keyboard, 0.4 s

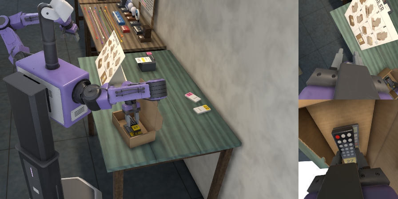R -15 1163 1355, 15 95 -28, 88 0 48, 44. L -406 846 1760, 16 87 47, 94 2 -35, 34. Base. Camera 1229, 4 59 81, 100 -7 0

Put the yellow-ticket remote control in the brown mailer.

R> d1 f17 w1 z17
